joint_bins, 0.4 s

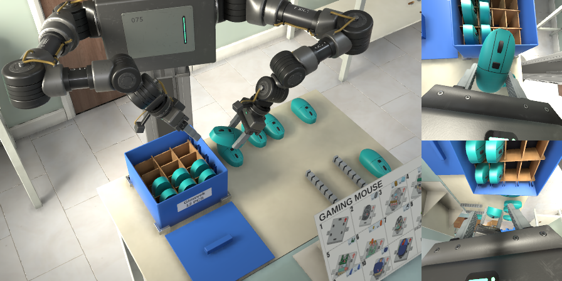R joints 101 18 -93 118 -54 3 74, 428 39 1083, 0 53 -85, -87 -42 -26, 68. L joints 94 54 -103 132 -50 3 -98, 396 180 998, 0 -54 -84, -99 -8 6, 60. Torso joints 785. Base. Camera 1390 -48 2078, -67 11 -73, 18 98 -2

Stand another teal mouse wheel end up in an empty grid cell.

114 155 145 145 143 123 194 158 118 117 141 117 152 135 115 115 128 128 128 128
